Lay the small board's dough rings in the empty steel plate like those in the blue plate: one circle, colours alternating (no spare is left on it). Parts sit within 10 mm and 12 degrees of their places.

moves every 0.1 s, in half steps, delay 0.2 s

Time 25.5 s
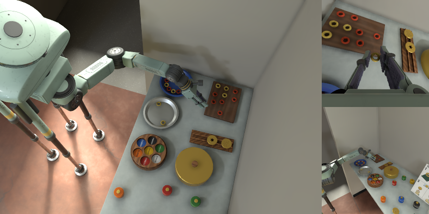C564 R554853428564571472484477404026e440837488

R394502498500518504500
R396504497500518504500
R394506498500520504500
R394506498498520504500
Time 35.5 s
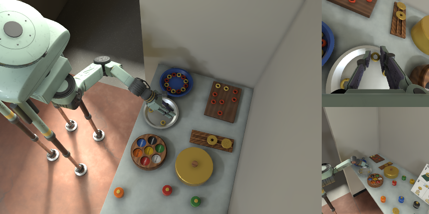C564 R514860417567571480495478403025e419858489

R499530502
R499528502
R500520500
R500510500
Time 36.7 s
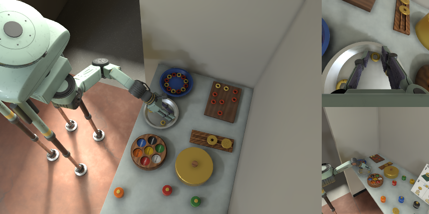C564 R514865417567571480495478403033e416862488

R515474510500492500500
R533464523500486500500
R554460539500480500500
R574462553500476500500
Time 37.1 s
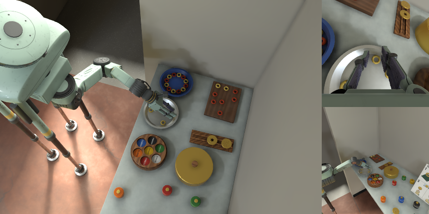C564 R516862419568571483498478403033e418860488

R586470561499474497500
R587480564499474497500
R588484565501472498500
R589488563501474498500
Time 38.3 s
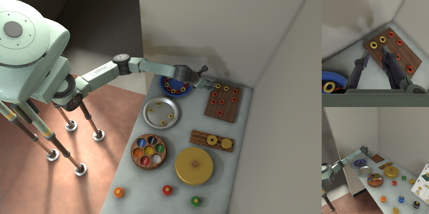C564 R570853457567571521551477417033e449841479

R522516513501486498500
hold
hold
R500502500
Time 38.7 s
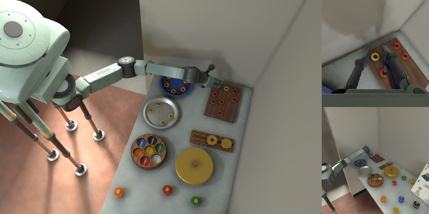C564 R578856462564571530561477424033e456838473

hold
R506510501
R515526501
R516534499
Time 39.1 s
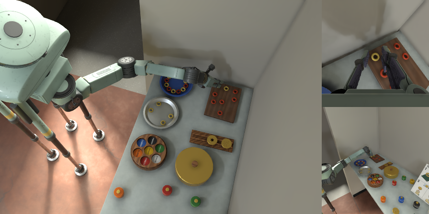C564 R578856462564570530561477424033e456838473

R510528498
R500514500
hold
hold
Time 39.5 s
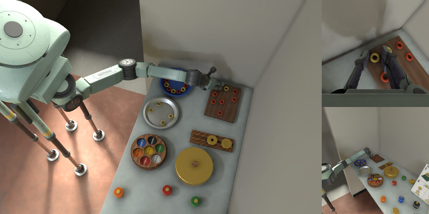C564 R581862462564571530561477424033e457840471

hold
R500502500500500500492
hold
hold
hold
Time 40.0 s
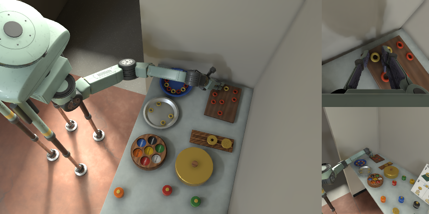C564 R580862462565570530560477424032e457840471

R500500500
R498492499
R491482496
R472470488501504503500
R450466479501506503500
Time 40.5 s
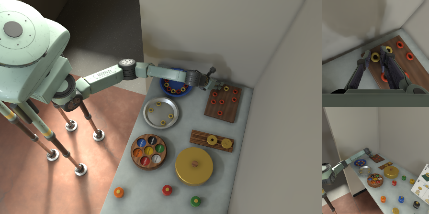C564 R580862462564570530560477424025e457840471

R427468468501508503500e463504537
R411478460501508503500
R404486456500506504500
R404490456500506504500
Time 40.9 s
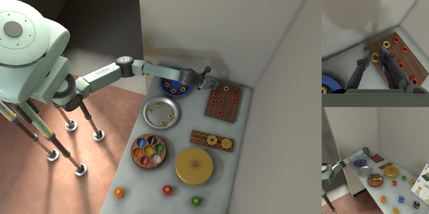C564 R570856458565571528558478421025e452840476

R400496454502508505500
R402500455502508505500e461514523
R402502455500508504500e462492530
R402504455500508504500e463482533
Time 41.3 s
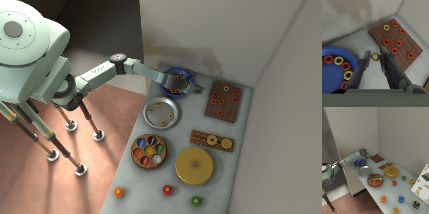C564 R549853448565572525554480418025e443845483

R401508457501506507500e464474536
R405512457501506507500e470462532
R414518461500508504500e470460528
R425522467500508504500e471482521
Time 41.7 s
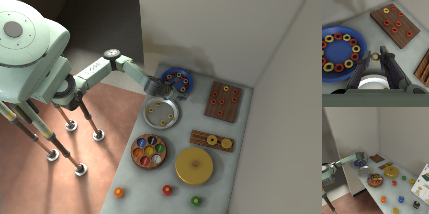C564 R528854439564573522549482415025e435842489

R445522475500506504500e482502509
R470520485500504504500
R487514494
hold
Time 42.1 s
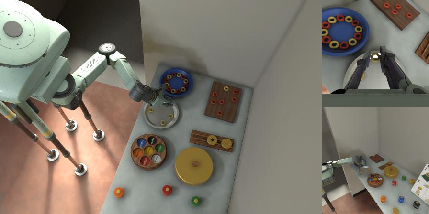C564 R513858431564574519545484412025e429838494

hold
R500500500
R500504500
R500516500
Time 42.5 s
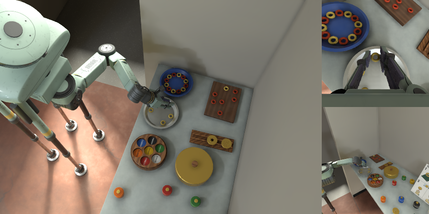C564 R511859431563575519545484412025e428839494

R500528500
R500526500
R500518500
hold
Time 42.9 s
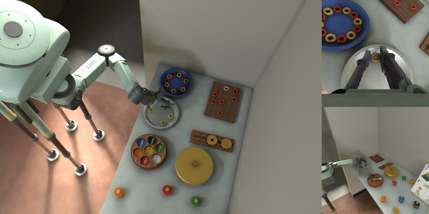C564 R511863431563575519545484412025e427841494

R500502500
hold
hold
R500500500500502500508
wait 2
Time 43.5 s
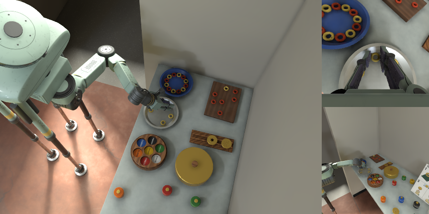C564 R511865431563575519545484412025e426842494

hold
R500496500
R504486502
R517476506
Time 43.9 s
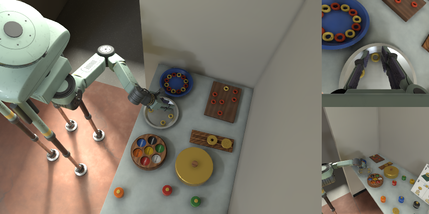C564 R511865431563575518544484412033e426842494

R536466514
R557464520499502497500
R577466530
R590472534497502496500
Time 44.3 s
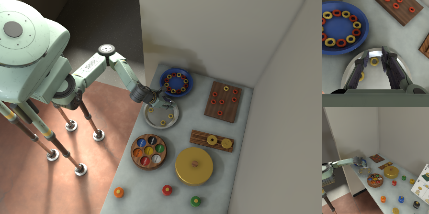C564 R515860432563575518544484412033e428839494

R596478537
R596484537498502495500
R594488536
R597490535500502496500
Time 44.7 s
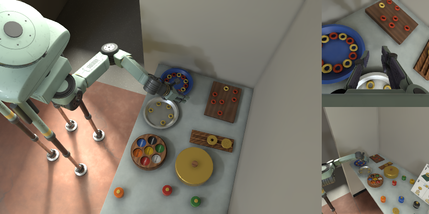C564 R533854439564575516543482411033e434835492

R598492536500502496500
R598496536498502495500
R598498536499502493500
R597502535
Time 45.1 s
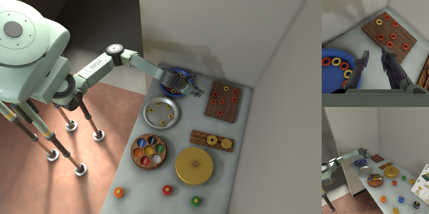C564 R553852446566573515541481411033e442832488

R597506535500502496500
R593510533498502495500
R582514528
R563516521500500496500
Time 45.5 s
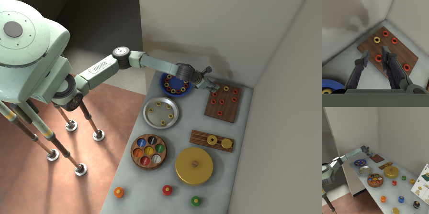C564 R574852454568572513540479411033e452829481

R544518511500500496500
R523516507
hold
R502502501501500498500
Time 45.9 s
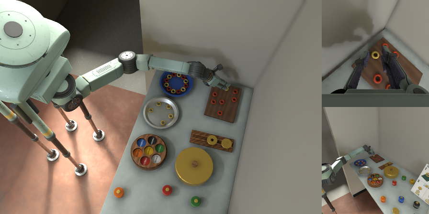C564 R588855458570571512539477411033e459828473

hold
hold
R508518497
R515534496
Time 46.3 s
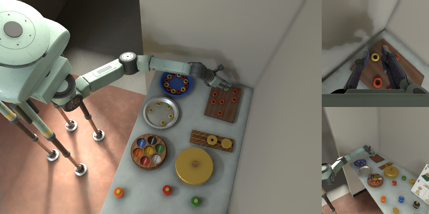C564 R589856459571570512538477411033e459828472

R513534496
R505520498
R500508500
hold
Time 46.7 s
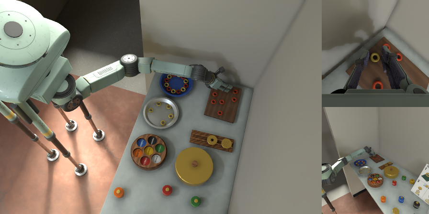C564 R592861458571570512538477411033e461830470

hold
R500502500500500500492
hold
hold
R500500500
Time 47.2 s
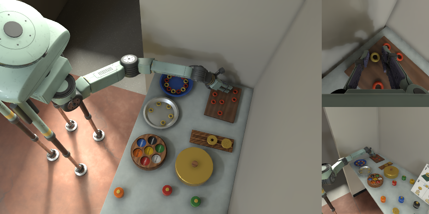C564 R592862458571570512538477411033e461831470

R498496499
R495488497
R480478490500496500500
R458470481499490502500
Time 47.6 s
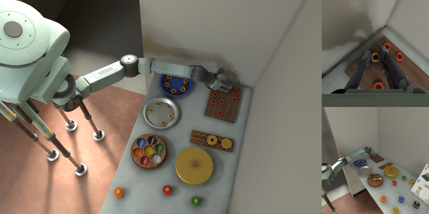C564 R591862458571570512538477411025e460831470

R435472469499486502500
R416476462499484502500
R405482457499484502500
R404488456498482504500e473500527
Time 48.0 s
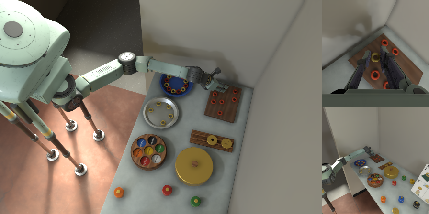C564 R583857454570570516544477413025e457831475

R402492455500482504500e478500521
R404494456500484504500
R402498455498484504500
R402498455498482504500
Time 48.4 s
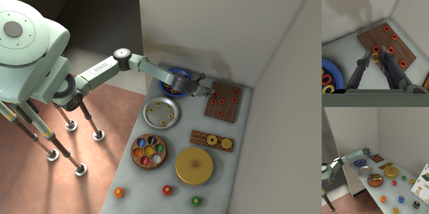C564 R562853445567571524554477419025e450832481

R401500452500482504500e496470512
R403502453500482504500e501432516
R402502455500482504500e504414513
R402504455498482504500e511412501
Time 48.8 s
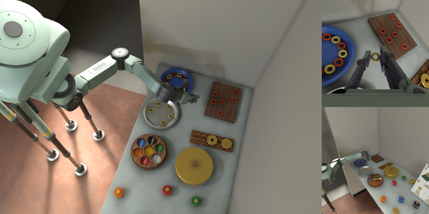C564 R541853435562572531564477427025e448831483

R402504455498482504500e515410492
R400506454500482504500e521404481
R400508454500482504500e526402466
R400512454499482506500e530408454
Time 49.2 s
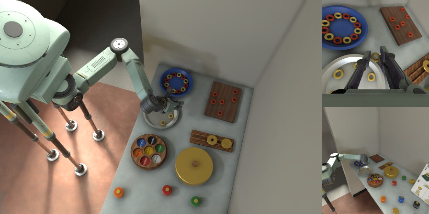C564 R520854425557572538573477436025e449813485

R404514454497482505500e531414446
R415516460498482504500e532426440
R435518469498484504500e528456449
R456520480498486504500e524486461
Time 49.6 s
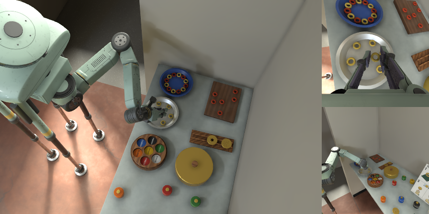C564 R500856416551574545581478445025e455794476

R476516490e515502479
R491508496501496503500e510504489
Re504504497
hold
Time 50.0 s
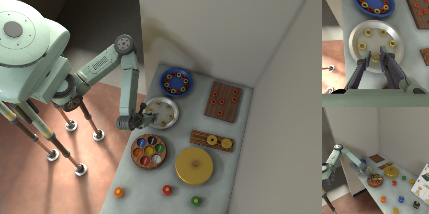C564 R489859411546574549586478453025e460789468

hold
R498516499
R498530499
R501528498
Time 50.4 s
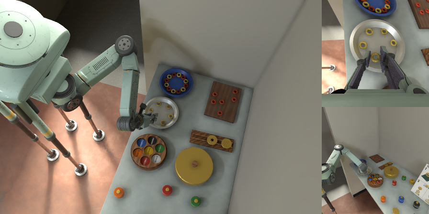C564 R489860411545575549586479454025e460789468

R500518500
hold
R500502500
hold
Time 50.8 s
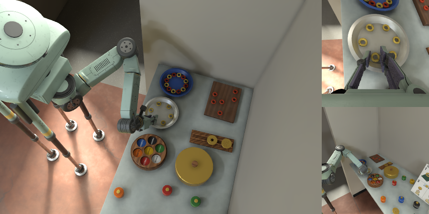C564 R489865411544575550586479454025e462792467

hold
hold
hold
R500500500500500500508
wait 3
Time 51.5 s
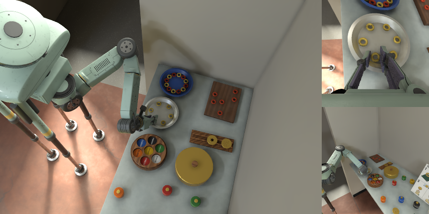C564 R489865411544575549586479454025e462792467

R502494501
R505486503
R518474509500502500500
R540466518501506498500
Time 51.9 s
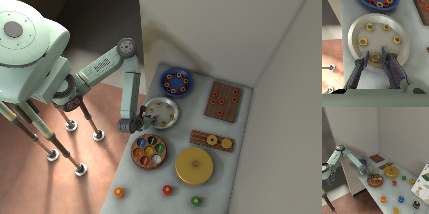C564 R489865411544575549586479454033e462792467

R563464530501508498500
R583466540501510498500
R596472544499510497500
R600478546499512497500
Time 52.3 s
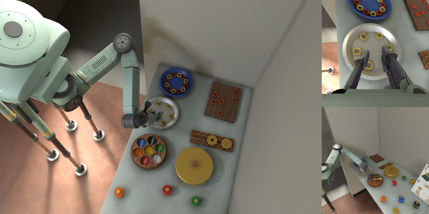C564 R497858415547574548584479451033e457788471

R602484547501512498500
R600488546502510496500
R602492547502510496500
R600494546501512498500
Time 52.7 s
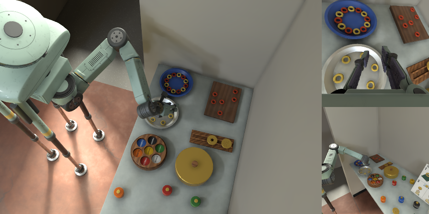C564 R518853424551574544580479444033e451786477

R603496545501512498500
R601500544502512496500
R603504545500512496500
R603506545500510496500
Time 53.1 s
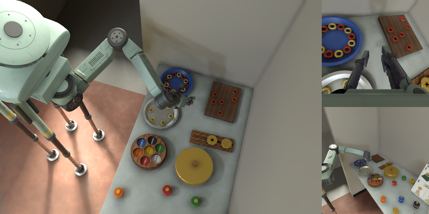C564 R540852434554573541576479438033e451789478

R599510543502510496500
R586514534501512498500e522522484
R569518528501512498500e518520487
R546518516500508496500
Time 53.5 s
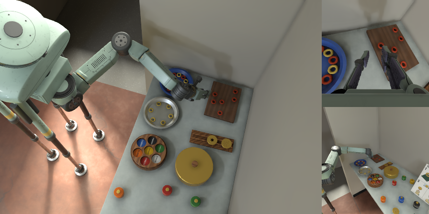C564 R561853444558572538571478433033e455794476

R526516506499506497500
R509508500
hold
hold
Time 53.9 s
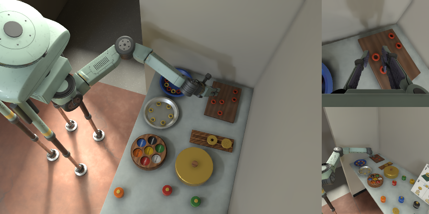C564 R572856449561571534566477429033e458798474

hold
hold
R510520498
R516536499
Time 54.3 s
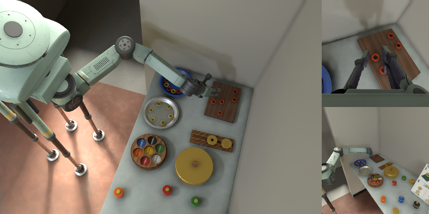C564 R573856449562571534566477428033e458798474

R514536498
R504520500
hold
hold
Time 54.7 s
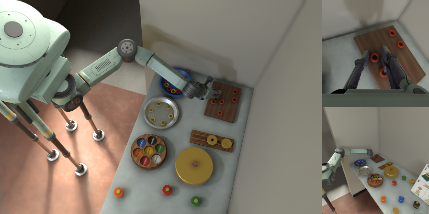C564 R575862448562571534566477428033e460801472

hold
R500502500500500500492
hold
hold
R500500500
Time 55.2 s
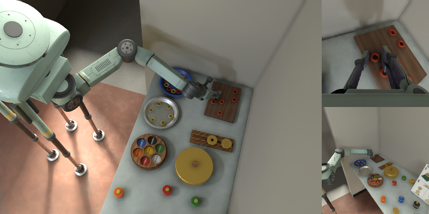C564 R575862448562571534566477428032e460802472

R498496499
R496486500502500501500
R481476497504498502500
R458468490503494504500
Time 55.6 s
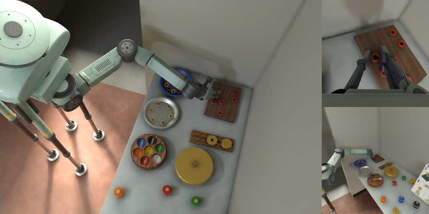C564 R575862448562571534566477428025e460802472

R436468486504492506500
R416474480504492509500
R402480477504492509500
R397486477504492509500e469458518
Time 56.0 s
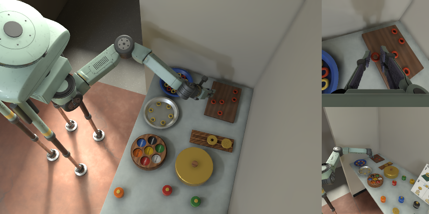C564 R564856446558572538569481430025e457796474

R399490478504492509500
R401494479504492509500
R397498477504492511500
R395500478504490511500e485496512
